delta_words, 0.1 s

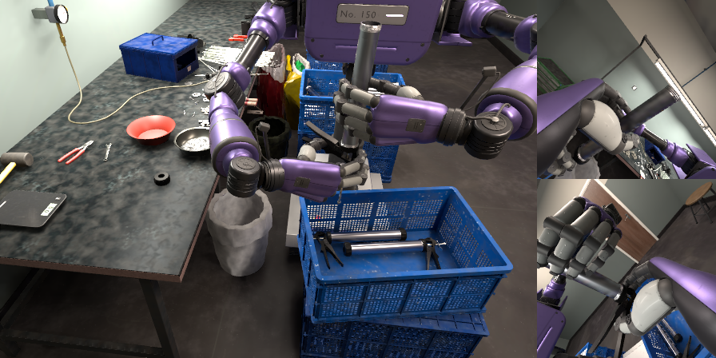R 221 633 952, 52 9 85, 83 18 -53, 91, tips 24 29 217, 43 141 219, 10 152 218, -17 75 98, -39 73 89. L 247 424 950, -41 2 91, 91 4 41, 66, tips 26 -36 218, 37 -128 219, 7 -128 219, -21 -129 213, -48 -133 191. Camera 1635, 0 62 79, 100 0 0

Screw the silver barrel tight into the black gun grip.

R left 1 down 1 away 3 cw 7 tipright 1 close 14t504526496i498489499m501487499r500500499l501500500 L right 1 away 3 tipaway 1 ccw 9 tipright 1 open 1t500501500l500500500
